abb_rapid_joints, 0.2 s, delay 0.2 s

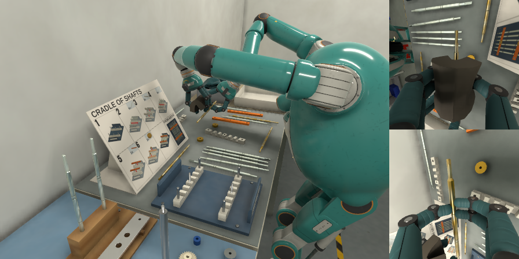R joints 125 57 -114 131 47 -62 -64, 491 -108 125, 60 6 -79, -80 0 -61, 2, tips 0 -11 128, 12 8 130, -12 9 130. L joints 115 28 -89 58 -57 97 53, 494 6 159, -40 1 -92, 92 0 -40, 28, tips 0 26 146, 12 -19 147, -12 -19 147. Torso joints 436. Base. Camera 128 961 554, 35 -83 -43, -92 -39 1
T_ROB_R: MoveAbsJ [125.0,57.1,-114.2,131.0,46.7,-62.2,-64.0], vmax, fine, tool0;
T_ROB_R: g_MoveTo 2.4;
T_ROB_R: Set_thumb [0.0,-11.3,128.4];
T_ROB_R: Set_index [11.5,7.9,129.8];
T_ROB_R: Set_middle [-11.5,8.5,130.4];
T_ROB_L: MoveAbsJ [114.8,27.9,-88.7,58.2,-57.4,97.1,52.9], vmax, fine, tool0;
T_ROB_L: g_MoveTo 28.2;
T_ROB_L: Set_thumb [0.0,26.2,145.9];
T_ROB_L: Set_index [11.5,-19.3,146.9];
T_ROB_L: Set_middle [-11.5,-18.9,146.8];
Set_torso [436.4];
Set_base [0.0,0.0,0.0];

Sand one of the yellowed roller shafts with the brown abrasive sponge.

T_ROB_R: MoveAbsJ [124.9,56.5,-113.8,130.9,47.2,-63.2,-62.8], vmax, fine, tool0;
T_ROB_R: g_MoveTo 0.4;
T_ROB_R: Set_thumb [0.0,4.7,117.1];
T_ROB_R: Set_index [11.5,-6.2,121.3];
T_ROB_R: Set_middle [-11.5,-5.8,120.7];
T_ROB_L: MoveAbsJ [114.0,28.4,-88.9,59.6,-57.8,96.0,53.4], vmax, fine, tool0;
T_ROB_L: g_MoveTo 24.2;
T_ROB_L: Set_thumb [0.0,23.4,145.3];
T_ROB_L: Set_index [11.5,-17.6,146.5];
T_ROB_L: Set_middle [-11.5,-16.4,146.1];
Set_base [0.0,0.1,0.0];
